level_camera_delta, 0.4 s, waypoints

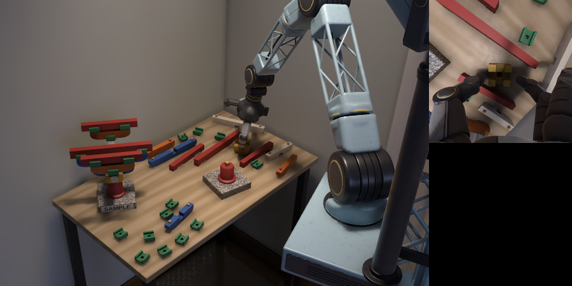R 127 1157 1763, -16 98 10, 17 -7 98, 65, tips 0 -45 176, 30 122 159, 0 43 178, -30 122 159. Camera 1226, 1 56 83, 100 -1 0

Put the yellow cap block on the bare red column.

R499536500500502500499t500500500i500503497m500500501r500503497
